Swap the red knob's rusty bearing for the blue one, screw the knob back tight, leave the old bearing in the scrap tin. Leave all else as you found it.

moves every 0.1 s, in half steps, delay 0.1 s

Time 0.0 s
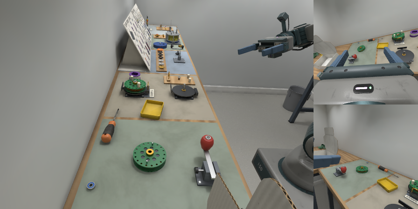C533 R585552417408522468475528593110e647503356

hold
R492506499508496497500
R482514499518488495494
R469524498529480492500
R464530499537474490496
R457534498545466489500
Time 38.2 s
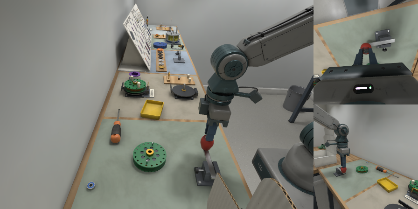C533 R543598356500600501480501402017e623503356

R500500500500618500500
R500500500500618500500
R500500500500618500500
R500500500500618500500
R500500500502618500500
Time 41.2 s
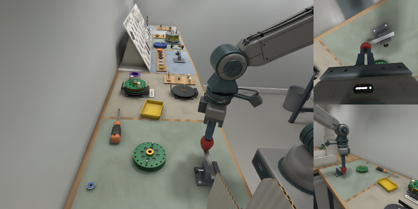C533 R542597356500600500478500403008e623503356

R502500502500382498500
R502500502500382498500
R502500502500382500500
R502500502500382500500
R502500502500382500500
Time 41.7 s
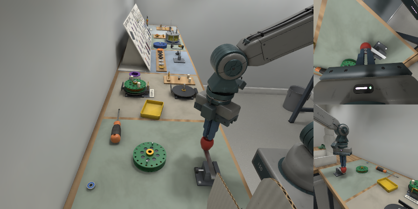C533 R542597356499600500573500431008e623503356

R502500502500382500500
R502500502500382500500
R500500502500382500500
R500500502500382500500
R500500502500382500500
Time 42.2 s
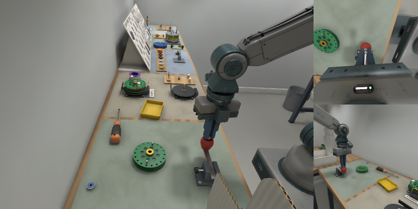C533 R543597356500600500596500527008e623503356

R500500502500382500500
R500500502500382500500
R500500502498396500510
R500500502500472500500
R500500500500558500500
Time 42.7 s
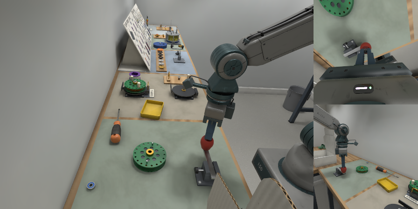C533 R543597356500600499534501594018e623503356

R500500498502608500500
R500500500500618500500
R500500500500618500500
R500500500500618500500
R500500500502618500500
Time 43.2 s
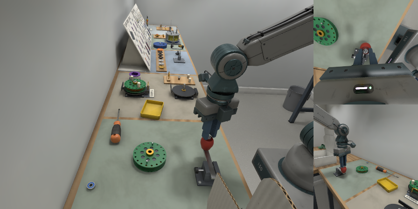C533 R543597356500600499595501530018e623503356

R500500502502618500500
R500500500500618500500
R500500500500618500500
R500500500500618500500
R500500500500618500500
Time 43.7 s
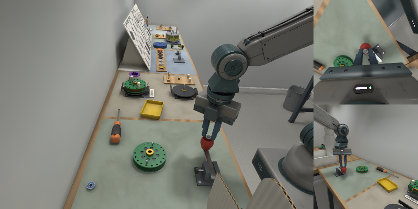C533 R543597356499600500574500433018e624503356

R500500500500618500500
R500500500500618498500
R500500500500618498500
R498500500502618500500
R500500500502618500500
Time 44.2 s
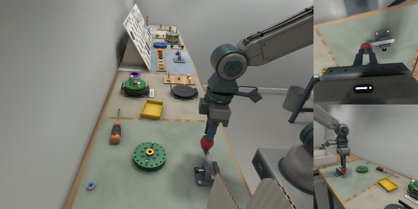C533 R543597356500600500480500402018e623503356

R500500500500618500500
R500500500500618500500
R500500500502618500500
R500500500502618500500
R500500500500618500500
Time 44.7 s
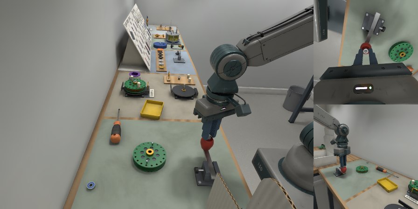C533 R543597356500600501406501467018e623503356

R500500500500618500500
R500500500500618500500
R500500500502616500500
R502500500502616500500
R500500500500618500500
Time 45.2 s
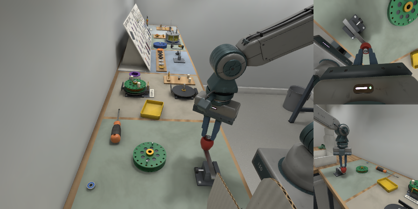C533 R543597356501600500423500564018e623504356

R500500500500612500500
R500498502500572500500
R500500500502530500500
hold
R500500500
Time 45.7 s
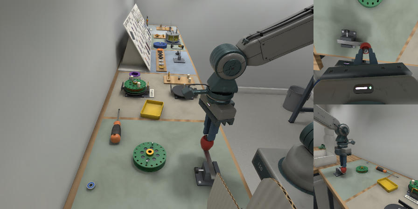C533 R543597356501600500477500597018e623503356

R500500500500490500489
R500500500498452500500
R500500500498412500500
R500500500498388500500
R500500500500382500497
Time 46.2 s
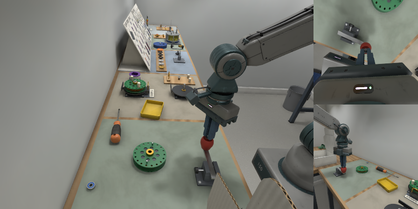C533 R543597356501600500440501580008e623503356

R500500500500382500500
R500500500498382500500
R500500500498382500500
R500500500498382500500
R500500500500382500500
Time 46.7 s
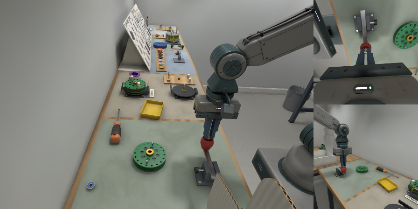C533 R543597356500600500401500489008e623503356

R502500500500382500500
R502500500500382500500
R502500500498382500500
R502500500498382498500
R502500500500382498500
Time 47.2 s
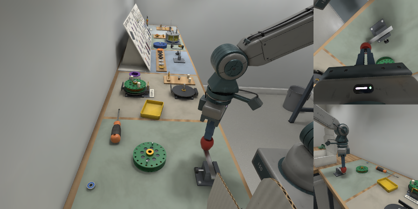C533 R543597356499600500459500409008e623503356

R502500500500382500500
R502500500500382500500
R502500500500382500500
R502500500500382498500
R502500502498382498500
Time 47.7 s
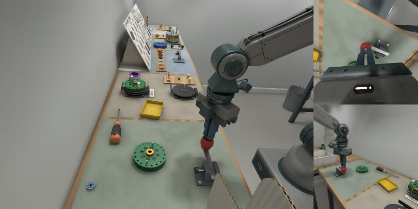C533 R543597356499600500557501418008e623503356

R502500502498382500500
R502500502500382500500
R500500502500382500500
R500500502500382500500
R500500502500382500500
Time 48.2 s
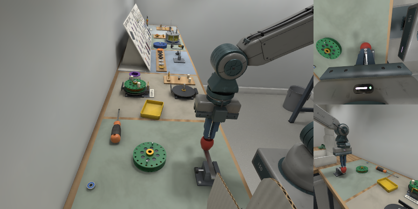C533 R543597356500600499600500508008e623503356

R500500502500382500500
R500500500500382500500
R500500500498382500500
R500500500500396500510
R500500500500474500500
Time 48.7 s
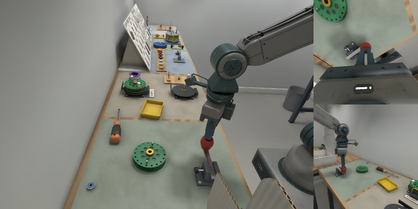C533 R543597356500600500545500589008e623503356

R500502500500558500500
R500500500500608500500
R500500500500618500500
R500500500500618500500
R500500500502618500500
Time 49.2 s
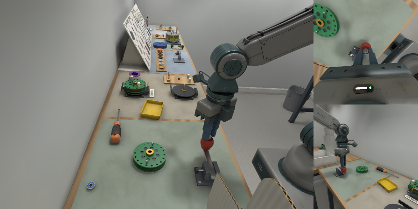C533 R543597356500600499587500549018e623503356

R500500500502618500500
R500500500502618500500
R500500502500618500500
R500498500500618500500
R500498500500618500500
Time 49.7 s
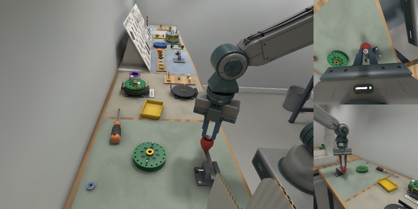C533 R543597356500600500587500450018e623503356

R500500500500618500500
R500500500500618500500
R500500500502618500500
R500500500502618500500
R500500500500618500500
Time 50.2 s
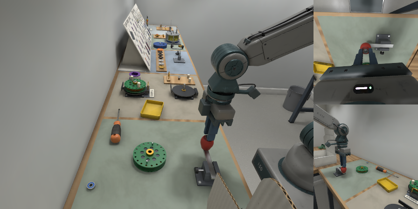C533 R543597356500600501501501400018e623503356

R500500502500618500500
R500500500500618500500
R500500500500618500500
R500500500500618500500
R500500500500618500500
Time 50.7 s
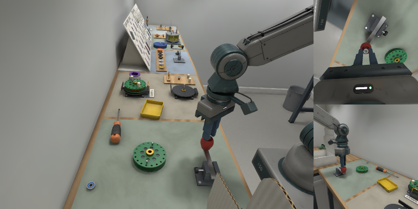C533 R543597356500600500415500448018e623503356

R500500500500618500500
R500500500502618500500
R500500500502618500500
R500500500500616500500
R500500500500616500500
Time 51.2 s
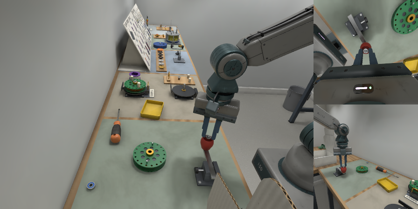C533 R543597356500600501412500547018e623503356

R500500500500618500500
R500500500502612500500
R502500500500572500500
R500500500500530500500
R500500500
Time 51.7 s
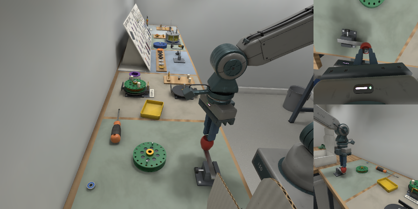C533 R543597356500600500475500597018e623503356

hold
R500500500500492500489
R500500500500456500500
R500500500500416500500
R500500500500392500500
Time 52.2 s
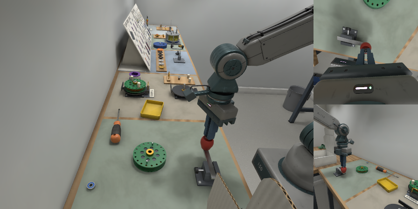C533 R543597356500600500458500591008e623503356

R500500500498388500500
R500500500498390500500
R500500500498390500500
R500500500500388500500
R500500500500388500500
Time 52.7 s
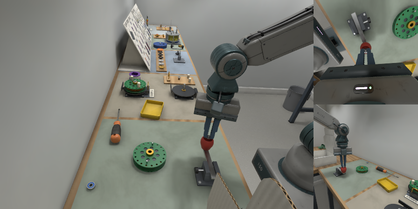C533 R543597356500600500401500516008e623503356

R500500500500388500500
R500500500500390498500
R500500500500390498500
R500500500498388500500
R500500500498388500500
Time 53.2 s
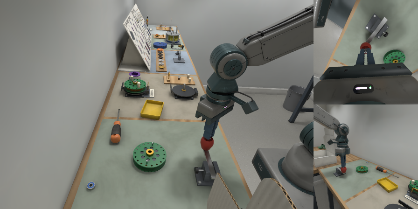C533 R543597356500600501431501427008e623503356

R500500500500388500500
R502500500500390500500
R502500500500390500500
R502500500500388500500
R502500502500388498500
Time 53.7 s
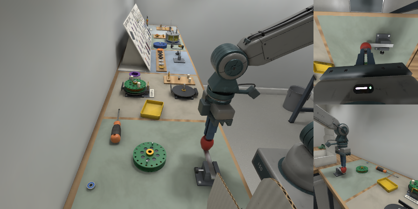C533 R542597356499600500521501402008e623503356

R500500502500388498500
R500500502500390500500
R500500500498390500500
R500500500498388500500
R500500500500388500500
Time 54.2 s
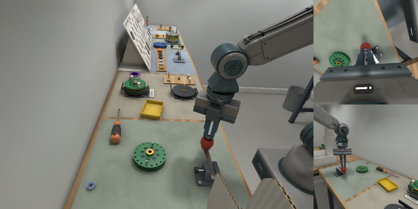C533 R543597356500600500593500463008e623503356

R500498502500388500500
R500496500500390500500
R500496500500396500500
R500498502500432500500
R500498500500472500500
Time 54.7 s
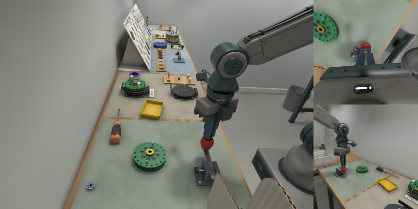C533 R543596356500600500585500553008e623503356

R500500500
hold
hold
R500502500
R500504500500500500522
hold
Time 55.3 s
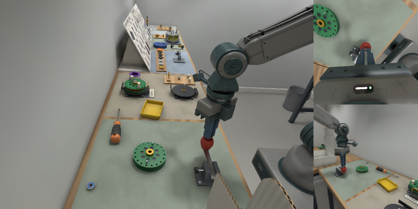C533 R543597356500600500582500557008e623503356

hold
hold
R500500500500500500526
R500496500505500503500
R500492500509500509500
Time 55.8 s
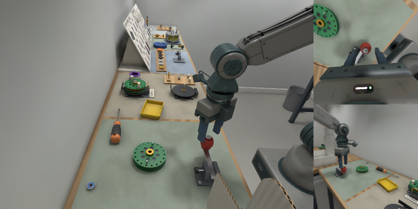C533 R543597356499600501582500557056e624503356

R502496500518500513500
R502504500525500519500
R500510500529500520500
R500510500532498522500
R500510500532500522500
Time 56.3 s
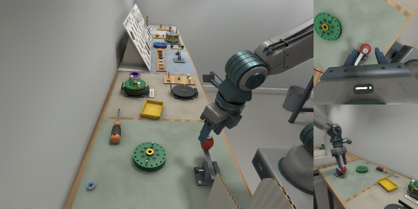C533 R543597356486597519582500557056e629503355

R502508498532500522500
R502508498530500522500
R502508500530498522500
R502508500532498524500
R502506498532500524500
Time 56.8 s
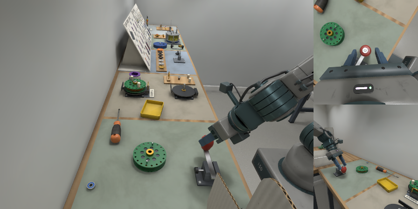C533 R543600356469584544581500558056e632503354

R500506498527500520500
R500504498525500519500
R502502498520500515500
R502502498514500512500
R500500500507500505500
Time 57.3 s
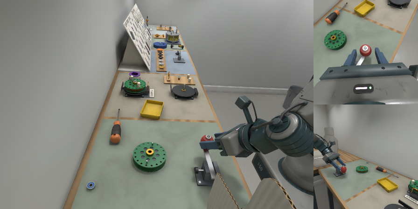C533 R543601355456566561581500558056e627503352

hold
hold
hold
R495510509
R488520516
R487522518
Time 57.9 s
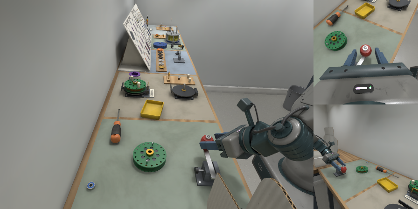C533 R543601356456565562581500558056e625503351

R490516514
R495510509
hold
hold
R500498500500500500460
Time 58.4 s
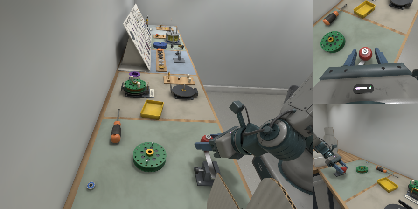C533 R541605359456565562581500558056e621504351

R500500500500500500460
R500500500500500500460
hold
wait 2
R500500500500500500490
R500500500500500500490
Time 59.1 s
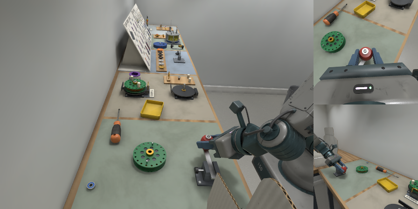C533 R541605359456565562581500558038e621504351

R500500500500500500490
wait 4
R500492500
R500486500
R500478500
R500472500
R500464500
R502450498
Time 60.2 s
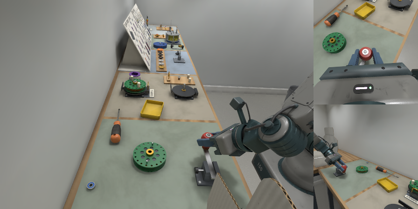C533 R541602359456565562581500558038e623504351

R502442498
R502444500
R501464504
R494484511500498500500
R487502520500494500500
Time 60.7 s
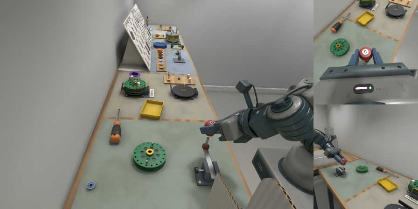C533 R541590359455565562581500558038e632503353

R482516529500492500500
R474524540500488500500
R467530551500486500500
R459538565500482500500
R452544574500478502500
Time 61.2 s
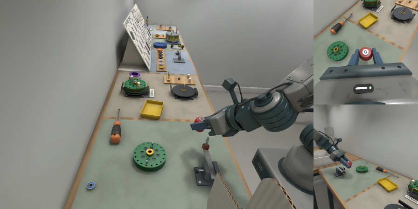C533 R535595369450565558575500566038e631503354

R449546580500476502500
R451546580500478500500
R454544574500480500500
R459538563500482500500
R469532549500484500500
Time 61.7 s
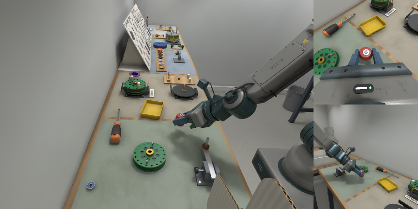C533 R523607388440565547562499579038e619504357

R477530538500488502500
R487532522
R493532509498498500500
R498526500
R500518500
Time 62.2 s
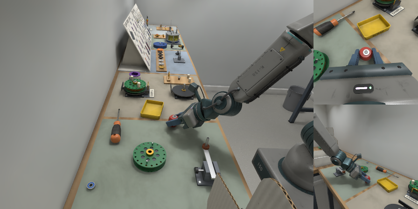C533 R518615395437565543556500583038e608507361

hold
R500502500
hold
hold
R500500500500500500510
R500500500500500500509
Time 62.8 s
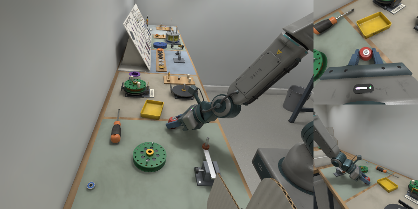C533 R518617395437565543556500583043e606508362

hold
hold
R505490495
R517472489
R523450492500506502500
R521434503499518504500
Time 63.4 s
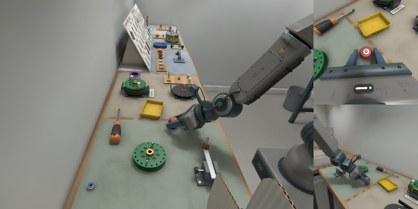C533 R520614394437565543556500583047e609507361

R514436514497528505500
R511444521495534505500
R513458522492536503489
R517468520490538501500
R522476513490536499500
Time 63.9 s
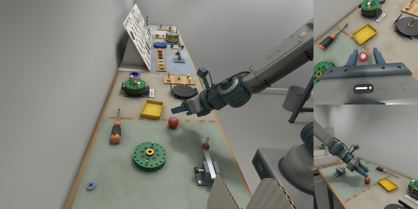C533 R524600397446564554573505568042e621504358

R527482504488536498500
R528488496483534496500
R530494487481534493500
R529500479478532491500
R530502469476528491500
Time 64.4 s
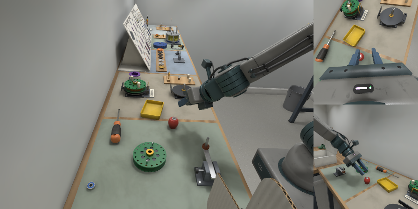C533 R531596398465572559591510541036e623503357

R529506461474526490500
R529508453472524490500
R526510446470522488500
R523508440468518489500
R521508434466514489500
